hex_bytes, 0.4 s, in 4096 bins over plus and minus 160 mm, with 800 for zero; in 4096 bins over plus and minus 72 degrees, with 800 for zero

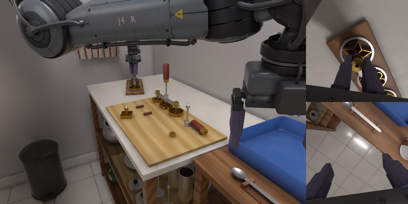R 180 180 267, 9 99 13, 96 -5 -27, 94. L -139 338 1354, 0 100 0, 84 0 -54, 23. Base. Camera 417, -1 38 92, 100 3 0

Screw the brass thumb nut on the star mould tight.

8008008008008008000008008008007FF7FD869FFC800800800
